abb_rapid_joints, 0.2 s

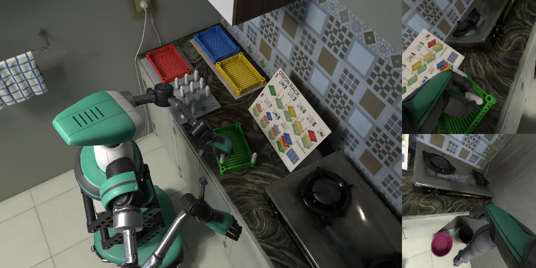R joints 122 106 -77 132 -101 100 -129, 341 -429 1142, 0 1 -100, 86 -51 0, 96, tips 15 -12 123, 21 106 124, 4 106 125, -13 107 122, -28 104 102. L joints 75 18 -68 105 43 -87 52, 483 -75 983, 0 1 -100, -91 41 0, 13, tips 16 -32 124, 24 -60 125, 6 -60 125, -10 -43 56, -22 -41 51. Torso joints 254. Base. Camera 143 -824 2438, 17 52 -84, 95 -32 -1
T_ROB_R: MoveAbsJ [121.6,105.5,-77.3,131.9,-101.0,99.9,-129.5], vmax, fine, tool0;
T_ROB_R: g_MoveTo 96.0;
T_ROB_R: Set_thumb [15.0,-12.0,123.1];
T_ROB_R: Set_index [21.1,105.7,124.2];
T_ROB_R: Set_middle [4.0,106.3,125.3];
T_ROB_R: Set_ring [-12.5,106.7,121.6];
T_ROB_R: Set_little [-28.1,104.4,102.2];
T_ROB_L: MoveAbsJ [75.2,17.8,-68.1,105.1,43.0,-87.3,51.8], vmax, fine, tool0;
T_ROB_L: g_MoveTo 13.2;
T_ROB_L: Set_thumb [15.6,-31.9,124.0];
T_ROB_L: Set_index [23.6,-60.2,124.8];
T_ROB_L: Set_middle [5.9,-60.0,125.3];
T_ROB_L: Set_ring [-10.3,-42.7,56.2];
T_ROB_L: Set_little [-21.7,-41.4,50.7];
Set_torso [253.9];
Set_base [0.0,0.0,0.0];

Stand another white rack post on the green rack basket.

T_ROB_R: MoveAbsJ [121.6,105.4,-77.3,131.9,-100.9,99.9,-129.4], vmax, fine, tool0;
T_ROB_L: MoveAbsJ [74.9,15.6,-69.8,102.9,41.8,-85.7,52.0], vmax, fine, tool0;
T_ROB_L: g_MoveTo 0.3;
T_ROB_L: Set_thumb [16.5,-48.6,119.2];
T_ROB_L: Set_index [22.6,-53.2,122.8];
T_ROB_L: Set_middle [5.6,-51.2,121.6];
T_ROB_L: Set_ring [-10.4,-43.0,56.1];
T_ROB_L: Set_little [-21.0,-40.6,51.2];
Set_base [0.1,-0.1,0.0];
